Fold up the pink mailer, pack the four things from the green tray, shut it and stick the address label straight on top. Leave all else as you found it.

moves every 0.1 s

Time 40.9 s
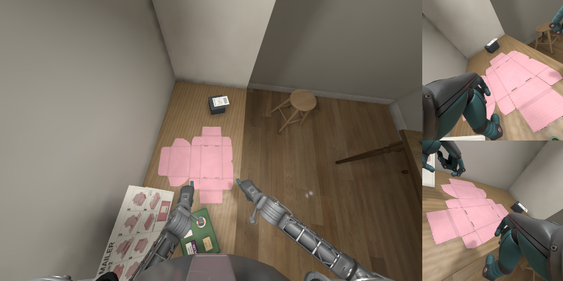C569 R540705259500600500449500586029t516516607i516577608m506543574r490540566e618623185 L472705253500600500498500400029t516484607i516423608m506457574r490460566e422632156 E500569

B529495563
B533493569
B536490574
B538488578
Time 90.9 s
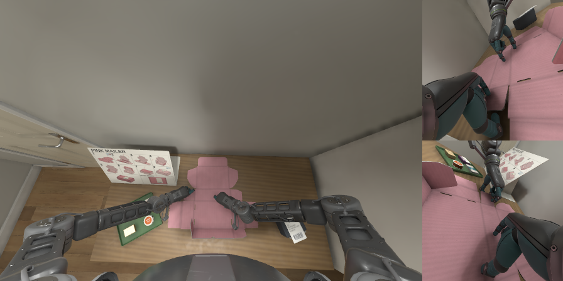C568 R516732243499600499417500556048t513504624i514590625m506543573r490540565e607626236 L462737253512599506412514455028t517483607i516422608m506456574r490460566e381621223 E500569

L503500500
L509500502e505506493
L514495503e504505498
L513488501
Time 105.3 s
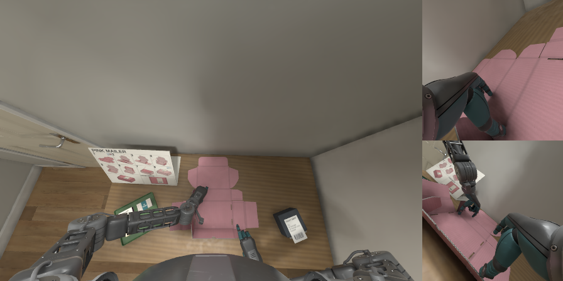C568 R537707203490594532473466590054t515500624i515594625m506543574r490540566e619623198 L487733252501600500449501414049t515499624i515413626m506456574r490460566e398634222 E500569

R504523502499498500500t500504501i500497501m500501500r500499500 Lt501494500i504489499
R504527502499498499500t501514500i501487500m500500498r500500498 L498515497t501494500i504489499
R504527502499498499500t500496499i500504499m500500501r500500501 Li504488499
R504527502499498499500t500495499 L499514498t501493501
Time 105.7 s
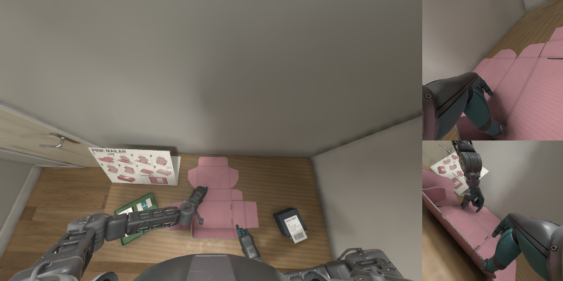C568 R537716204490594531471467590039t515510625i516584626m506544573r490540565e616626199 L487733252501600500449501414049t515498624i515411626m506456574r490460566e398634222 E500569

R507524507499496499500t499491499 Li504489499
R510519513497491499500t500496500
R509513522495486498500t500499500 Lt501494501i500495499
R503507529494482497500e515487530 Lt501491501i498508501m500500499r500500499
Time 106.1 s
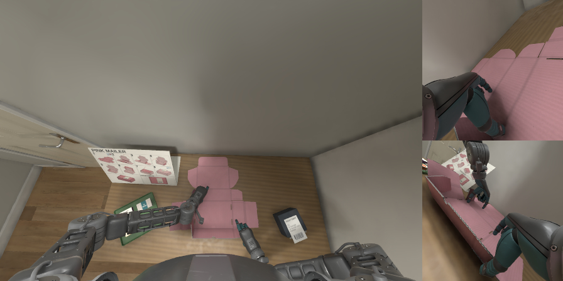C568 R540725209488596527460471587050t515502624i515591625m506544574r490540566e617625203 L488733252500600499449499414054t514498624i517402625m506456574r490460566e399634223 E500569

R494503532494481497500e513488531 L497514498t502486501i499515502m500500497r500500497
R485501531495481497500e507491528 Lt503482500i500520501
R476501524495482497500e500497524 L495515498t503477500i501522501m500500497r500500497
R468501518495482496500 Lt503472499i501527500m500500497r500500497
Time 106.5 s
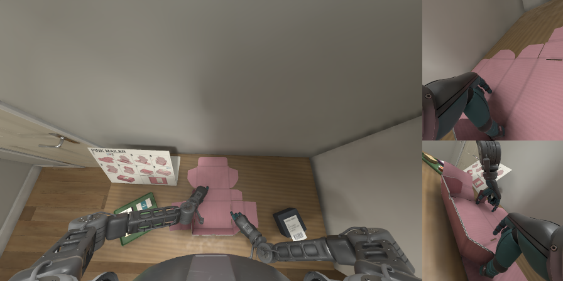C568 R535727220487598516438479576051t515502624i515591625m506544574r490540566e620622214 L488733252501600499448500414054t512500624i515405625m506456571r490460563e399634223 E500569

R463501512495482496500t500502501 Li501526500m500500497
R459501503496482496500 Lt503474499i501523500m500500497r500500497
R460502495496483496500t501503501 Lt503482499i501517500m500500497r500499497
R463502487497484496500e478514519 Lt503488500i501512500m500500497
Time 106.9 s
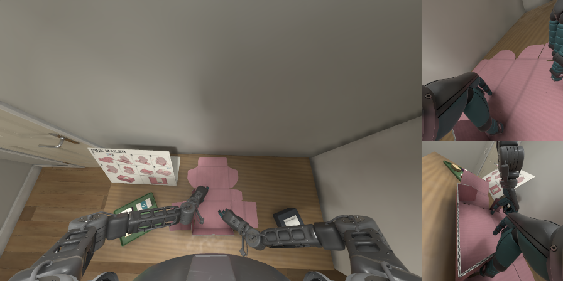C568 R520728222490599507420488559051t514502625i515591625m506544574r490540566e614626222 L488733253501600500448500414043t513491624i514411625m506456567r490460559e399635223 E500569

R470502482497485496500t501503500e478512518 Lt502495501i501508501m500500497r500499497
R474502477497486496500e479511516 Lt502497501i501505501m500500497r500499498
R481501478498488496500 Lt502499501i500503501m500499499r500499499
R490500486t502502500 Lt502500500i500501500m500500501r500499501
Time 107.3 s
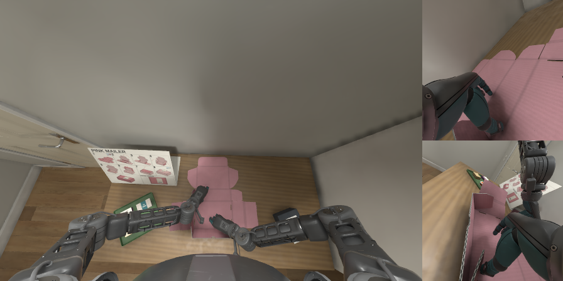C568 R510728216494600503411494544049t514504625i515591625m506544574r490540566e606630228 L489732253501600500448500414044t513492624i515411626m506456564r490458557e399635223 E500569

R504499501500502500500t502501500 Lt502501500m500500503r500500503
R519499517501511503500 Lt502502500i501500500m500500504r500501504
R532499524502518505500 Lt502503500i500499500m500500504r500501504
R542498522503520506500t501499500e529484478 Lm500500504r500501503
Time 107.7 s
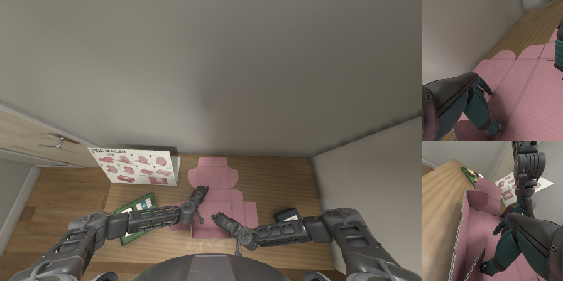C568 R515728220493600505415491552048t516505625i515591625m506544574r490540566e611628224 L488733253501600500448500415044t513492624i515411625m506456568r490459561e399634223 E500569

R545498511504520506500t500498500e526484478 L494516495r500501502
R544498502505519506500e521486479 Lm500500502r500501502
R534498495504515504500t499499500 Lt502503501m500500502
R518499495502508502500
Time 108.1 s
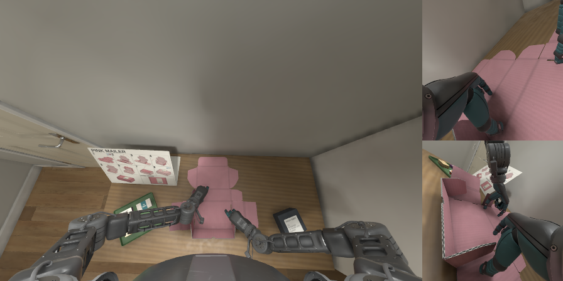C568 R531727222487598513432482571049t516503625i515591625m506544574r490540566e619622216 L488732253501600500448500414044t513492624i515411625m506456571r490460563e399634223 E500569

R505500498 Lr500500501
Li500498500
Lm500500501
R500500499 Lr500500501
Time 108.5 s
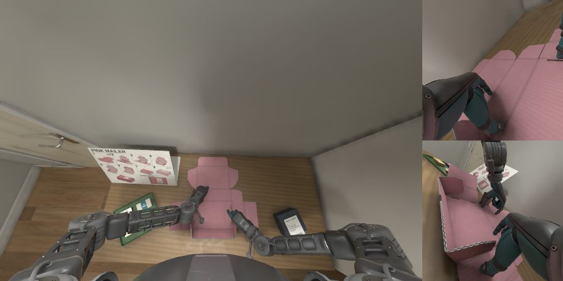C568 R532727222487598514434481572049t515503625i515591625m506544574r490540566e620622216 L488732253501600499448500414044t513492624i515411625m506456572r490460564e399634223 E500569

hold
R501497503500495499500t500503497i499493492 Lt502504500
R503490512499484498500t501510490i500488483
R509487519498477497500t501511483i501489484
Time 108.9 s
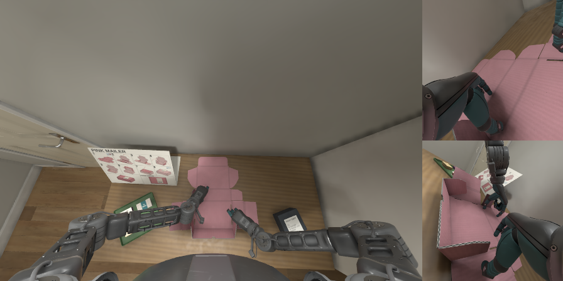C568 R533724225487599512424483563036t516511619i515580613m506544574r490540566e622620218 L488732253501600499448500415044t513492624i515410625m506456573r490460565e399634223 E500569

R517489521498479498500t500508485i500498492
R527496517498485499500t499502492i500499497
R536503515498492499500t499499500i500499499
R544509515499496499500t500504501i501494497m500500498r500500498e512481501
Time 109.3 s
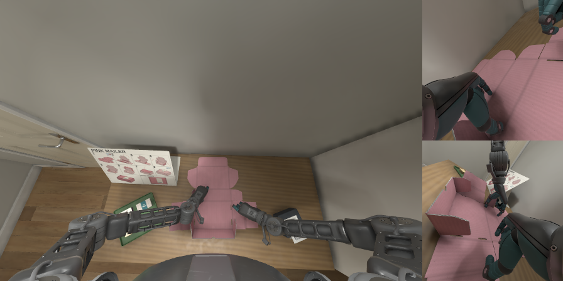C568 R545723232488599507414486548031t516515608i516578608m506544574r490540566e629610222 L488732253501600500448500415044t513493624i515411625m506456573r490460565e399635223 E500569

R547512514t500501499i500499500m499500500r500500501e509484502
R548512514i500501500m500500501r500500501e507486505
R547512513m500500501r500500501
R539516511i500501500
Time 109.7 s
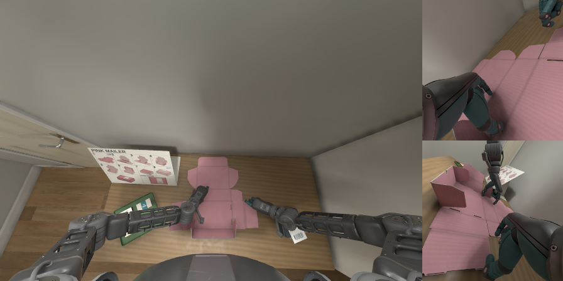C568 R561728237488599507413486548029t516516607i516577608m506544574r490540566e632604224 L488733253501600500448500415044t513492624i515411625m506456573r490460565e399635223 E500569

R522525505
R506526500
R499516498
hold
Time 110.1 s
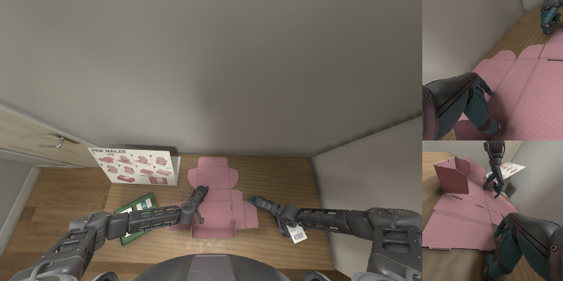C568 R567736239487599507413486548029t516516607i516577608m506544574r490540566e628609227 L488733253501600500448500415044t513492624i515411625m506456573r490460565e399635223 E500569

hold
R501500499
hold
R499502500
R497504501
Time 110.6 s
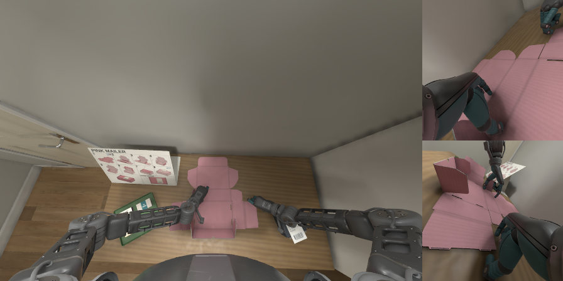C568 R567736239488599507413486548029t516516607i516577608m506544574r490540566e628609227 L489733253501600500448500415044t513493624i514411625m506456573r490460565e399635223 E500569

R493505501
R488503501
R485502500
R485500498
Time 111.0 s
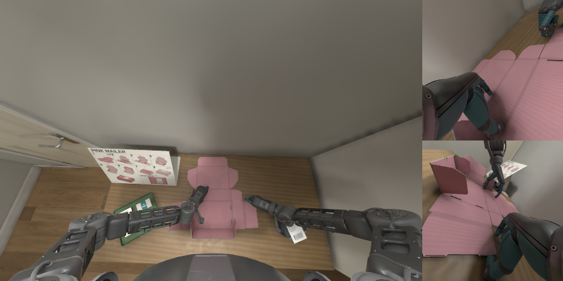C568 R564736240489599507413487548030t514516607i516577608m506544574r490540566e627610227 L489733253501600500448500414044t513493624i514411625m506456573r490460565e399635223 E500569

R488500498t502501500
hold
Rt505503499
Rt505504499
Rt506504498
R496500499500500500500t506505498
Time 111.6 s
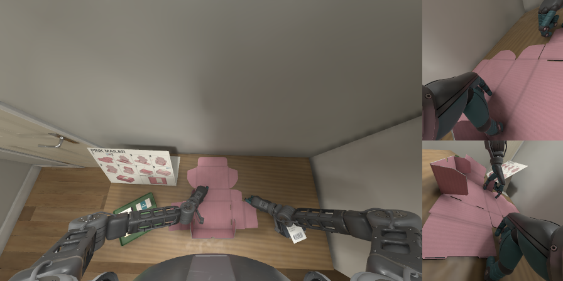C568 R563736240489599507413487547031t513514608i516577608m506544574r490540566e627610226 L489733253501600500448500414044t512493624i514412625m506456573r490460565e398635223 E500569

R493499499500500501500
R490498499500501502500t506505498
R489498498t505504497
R489497499
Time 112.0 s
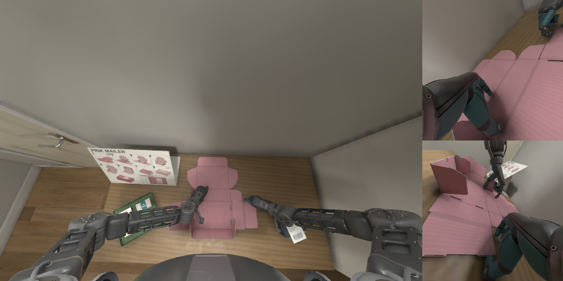C568 R564736240489599507413487547030t515515608i516577608m506544574r490540566e628609226 L489733253501600500448500414044t512494624i514412625m506456573r490460565e398635223 E500569

R489496499
R489493500t504505496
R489488500
R486483500
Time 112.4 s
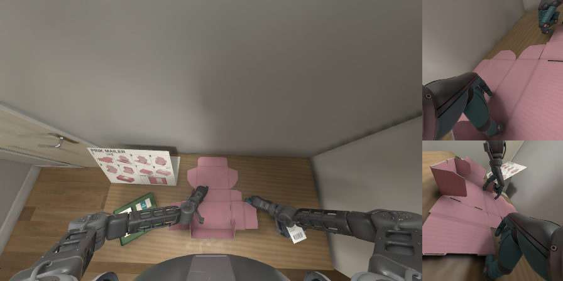C568 R564733239489599507413487547029t516516607i516577608m506544574r490540566e629607226 L489733253501600500448500414045t511494623i514412625m506456573r490460565e398634223 E500569

R482478500
R478476500
R473477500
R478484500
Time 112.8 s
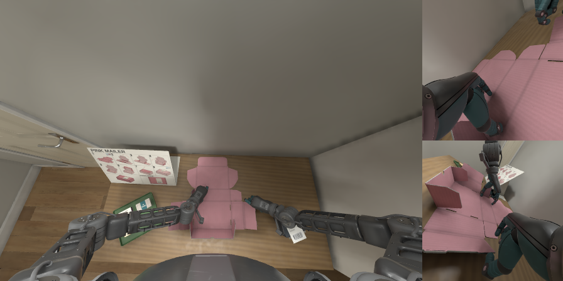C568 R560724239489599507413488547027t518519606i516577608m506544574r490540566e633602222 L489733253501600500448500414045t511494623i514412625m506456573r490460565e398634223 E500569

R493495500
R512508500t501500499
R524518499t499498500
R525524498t497496501
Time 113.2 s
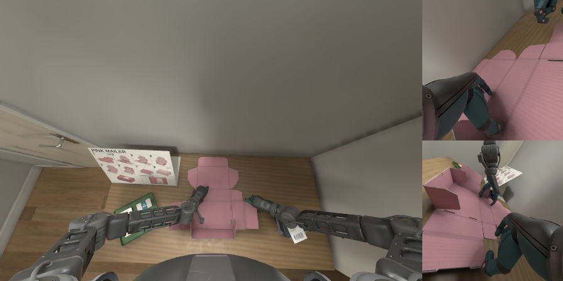C568 R562725240488599507413486548025t519521605i516577608m506544574r490540566e633602223 L488733253501600500448500415044t512493624i515411625m506456573r490460565e399635223 E500569

R518529498t497496502
R503527499
R485517498
R474500500t499499500
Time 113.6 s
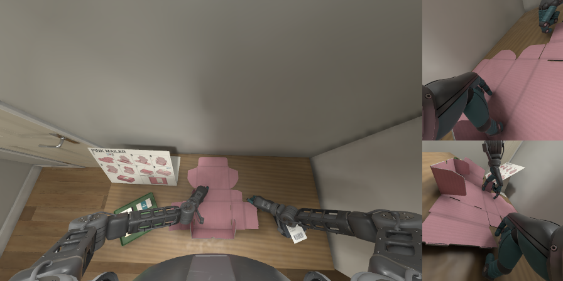C568 R565734240487599507413486548028t517517607i516577608m506544574r490540566e628609226 L488733253501600500448500415044t512493624i515411625m506456573r490460565e399635223 E500569

R472481501
R476466501
R476459500
R473459500
